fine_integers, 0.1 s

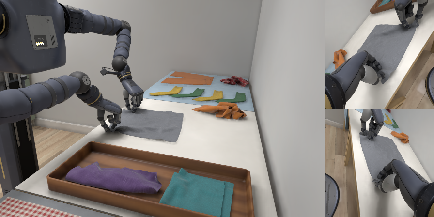R 370 -2 15, -1 4 -100, 61 79 2, 1, tips 15 35 124, 16 58 125, 7 43 69, -10 40 62, -21 40 55. L 367 209 15, 0 -4 -100, -89 46 -2, 5, tips 15 -33 124, 15 -63 125, 7 -44 73, -10 -41 62, -21 -39 58. Base. Camera 780 -745 401, -25 91 -34, 96 28 4
36954,-150,1480,-10130,-29485,-462,69,1466,3500,12371,1587,5836,12453,674,4303,6866,-991,3996,6168,-2141,3972,5531,36681,20903,1514,16276,-26625,553,525,1461,-3291,12389,1523,-6269,12529,667,-4362,7329,-1025,-4073,6241,-2130,-3949,5844,0,0,0

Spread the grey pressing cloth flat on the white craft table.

36836,-331,1425,-10130,-29483,-456,1447,1464,2715,12468,1439,6925,12553,572,4388,7348,-992,4043,6518,-2098,3871,5922,36409,21041,1402,16268,-26592,508,1866,1466,-2107,12390,1442,-6701,12530,663,-4354,7375,-1025,-4071,6425,-2087,-3957,5878,0,0,2
